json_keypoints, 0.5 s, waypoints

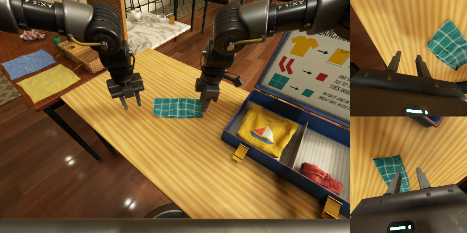R 521 -108 124, 0 7 -100, -100 0 0, 40. L 521 167 124, 0 0 -100, 39 -92 0, 40. Base. Head 0 52. Camera 125 0 556, 61 0 -79, 0 -100 0
{"right": {"points": [521.4, -116.4, 243.2, 551.1, -107.9, 123.4, 491.1, -107.9, 123.6]}, "left": {"points": [521.1, 167.2, 243.8, 532.5, 139.6, 123.8, 509.2, 194.6, 123.8]}, "base": [0.0, 0.0, 0.000], "head": [0.001, 0.909]}

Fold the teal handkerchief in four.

{"right": {"points": [566.0, -76.5, 237.3, 589.6, -54.6, 117.5, 536.9, -89.1, 117.4]}, "left": {"points": [515.9, 181.4, 255.9, 527.3, 153.7, 135.9, 504.0, 208.8, 135.9]}}
